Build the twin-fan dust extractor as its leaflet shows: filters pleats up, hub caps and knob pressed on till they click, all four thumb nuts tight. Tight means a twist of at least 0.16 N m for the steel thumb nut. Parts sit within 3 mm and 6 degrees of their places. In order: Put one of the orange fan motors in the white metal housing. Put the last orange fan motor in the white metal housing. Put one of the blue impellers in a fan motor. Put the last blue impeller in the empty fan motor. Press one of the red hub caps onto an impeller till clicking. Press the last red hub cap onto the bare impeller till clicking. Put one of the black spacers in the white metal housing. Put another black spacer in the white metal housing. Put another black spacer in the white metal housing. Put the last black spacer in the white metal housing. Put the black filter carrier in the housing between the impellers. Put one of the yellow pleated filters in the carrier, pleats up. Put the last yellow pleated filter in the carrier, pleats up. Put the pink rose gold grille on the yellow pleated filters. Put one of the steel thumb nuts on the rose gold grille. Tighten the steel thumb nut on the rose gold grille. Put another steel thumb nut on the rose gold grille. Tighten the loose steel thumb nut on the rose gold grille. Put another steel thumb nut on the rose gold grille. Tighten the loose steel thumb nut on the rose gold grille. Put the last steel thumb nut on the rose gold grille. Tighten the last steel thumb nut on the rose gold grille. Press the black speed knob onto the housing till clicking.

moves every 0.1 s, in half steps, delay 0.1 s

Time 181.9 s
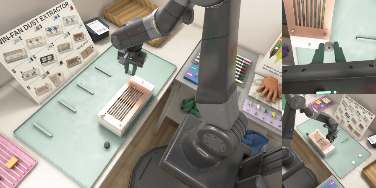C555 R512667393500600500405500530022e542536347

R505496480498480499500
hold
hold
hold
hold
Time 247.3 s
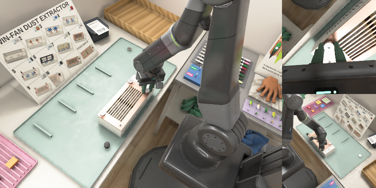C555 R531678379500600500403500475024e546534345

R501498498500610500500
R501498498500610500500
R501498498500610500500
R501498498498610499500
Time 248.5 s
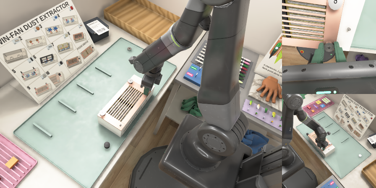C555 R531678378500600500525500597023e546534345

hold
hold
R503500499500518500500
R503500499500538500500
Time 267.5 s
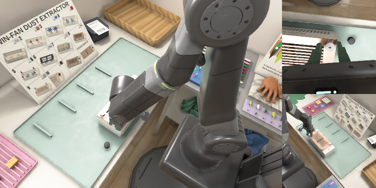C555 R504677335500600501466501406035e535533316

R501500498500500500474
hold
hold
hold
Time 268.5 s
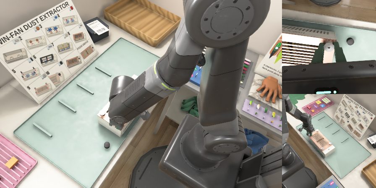C555 R504677335500600501464501407023e535533316

R503498503500608500500
R503498503500610500500
R503498503500610500500
R503498503500610500500
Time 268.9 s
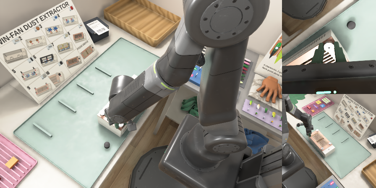C555 R504677335500600500408500461023e535533316

R503498503502610501500
R504498501502610501500
R502498501500610500500
R502498501500610500500
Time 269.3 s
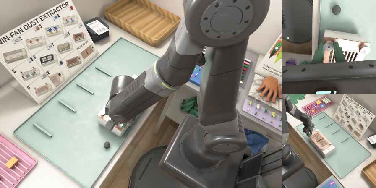C555 R504677335500600501409500542022e535533316

R502498501500610500500
R502498501500608500500
R499498502500608500500
R499498502500604500500
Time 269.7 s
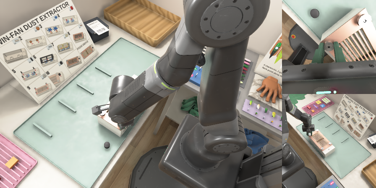C555 R504677335500600500469500595022e535533316

R501498503500578500500
R501498503502552501500
R501498503502540501500
R501498503502536501500
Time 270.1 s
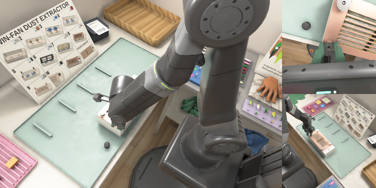C555 R504677335500600500522500598022e535533316

R501498504500534500500
R501498504500540500500
R501498504502566501500
R501498504502594501500
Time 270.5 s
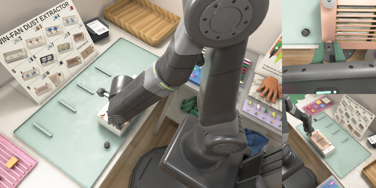C555 R504677335501600500551500586022e535533316

R502498505502606501500
R502498505502608501500
R502498505502608501500
R502498505502610501500
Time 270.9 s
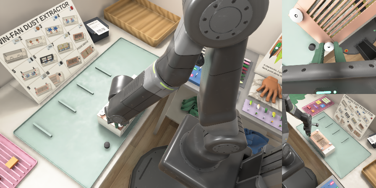C555 R504677334500600500597500524022e535533316

R504498506502610501500
R504498506502608501500
R504498506502608501500
R504498506503608499500
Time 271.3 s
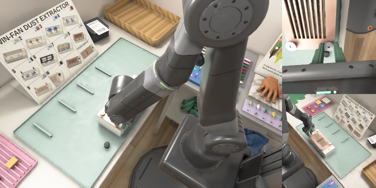C555 R504677335500600499584500446022e535533316

R504498506503610499500
R505498504503602499513
R505498504502564501500
hold
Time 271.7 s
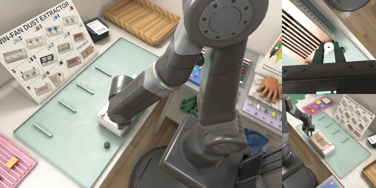C555 R504677335500600500523500403022e535533316

hold
hold
hold
R502500501501454498500
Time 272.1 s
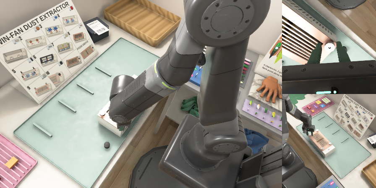C555 R504677335500600501519501402035e535533316

R502500501501408498500
R502498501500392500500
R502498501498392499500
R502500501498392499500
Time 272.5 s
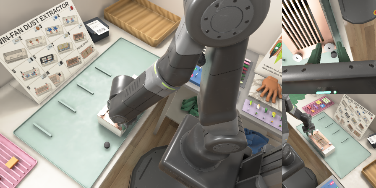C555 R504677335500600501575500433035e535533316

R500500500500392500500
R501498498500392500500
R503498499500392500500
R502500501500392500500
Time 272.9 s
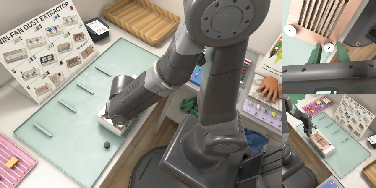C555 R504677335500600500600500509035e535533316

R502500501500390500500
R500500500500390500500
R502498501500392500500
R502498501501392498500
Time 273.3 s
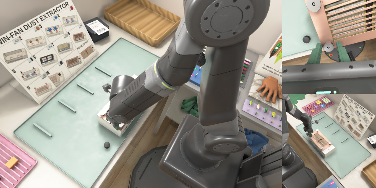C555 R504677335500600500561500579035e535533316

R502500501501392498500
R500500500500392500500
R500500500500390500500
R502498501500390500500
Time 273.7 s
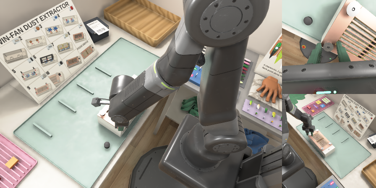C555 R504677335500600500484500599035e535533316

R502498501500392500500
R502500501500392500500
R503500499500392500500
R502500501500392500500
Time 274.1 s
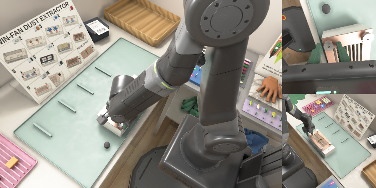C555 R504677335500600500417500555035e535533316

R500498500500392500500
R500498500500390500500
R502498501500390500500
R502500501500392500500
